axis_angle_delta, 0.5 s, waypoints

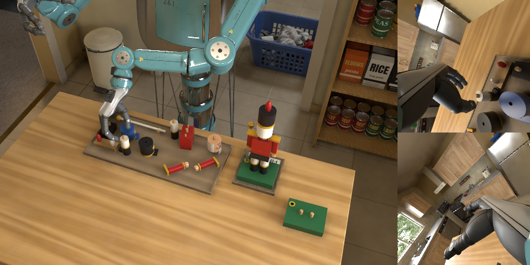R 546 -143 1402, 11 99 -10, 99 -12 -10, 96, tips 15 -12 123, 21 106 124, 4 106 125. L 531 -34 1009, 11 34 -93, -95 30 -1, 43, tips 15 -18 124, 21 -75 125, 4 -76 126. Base. Camera 1273 533 1972, -63 -26 -73, -37 93 -1

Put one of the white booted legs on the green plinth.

right position: 0.0 0.0 0.0
left position: -1.3 -0.8 -4.3; rotation: 0.58 -0.20 -0.79 10.3; gripper: 4.4; thumb: 0.0 0.1 0.0; index: 0.0 -0.1 0.0
